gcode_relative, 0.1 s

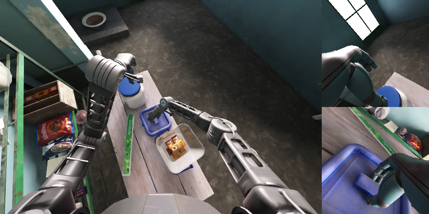R 441 47 469, 0 0 -100, -44 90 0, 36, tips 15 20 124, 24 71 126, 6 71 125, -10 40 66. L 541 128 910, 21 0 -98, -98 0 -21, 74, tips 15 -2 124, 21 -91 126, 4 -91 125, -13 -92 122. Base. Head 0 69. Camera 216 0 1311, 36 0 -93, 0 -100 0

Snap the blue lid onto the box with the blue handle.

T1 G91 G1 X0.0 Y0.0 Z0.0 A0.0 B0.0 C0.0 S28.0
T1 M100 (thumb) 0.0 2.2 0.0
T1 M100 (index) 0.0 -2.1 0.0
T1 M100 (middle) 0.0 -1.7 0.0
